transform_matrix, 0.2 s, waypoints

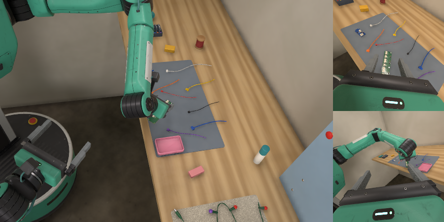R 540 -28 198, -13 99 -7, 98 11 -14, 110. L 628 321 58, 2 76 -65, 100 -4 -2, 60. Camera 921 -278 870, -25 56 -79, 84 53 10
right matrix: 0.129 0.984 -0.125 0.540 0.086 0.115 0.990 -0.028 0.988 -0.139 -0.070 0.198; gripper: 0.110
left matrix: 0.046 0.999 0.020 0.628 0.650 -0.045 0.758 0.321 0.758 -0.022 -0.651 0.058; gripper: 0.060

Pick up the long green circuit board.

right matrix: 0.128 0.984 -0.125 0.540 0.086 0.115 0.990 -0.028 0.988 -0.138 -0.070 0.198
left matrix: 0.046 0.999 0.020 0.627 0.650 -0.045 0.758 0.321 0.758 -0.021 -0.651 0.036; gripper: 0.047
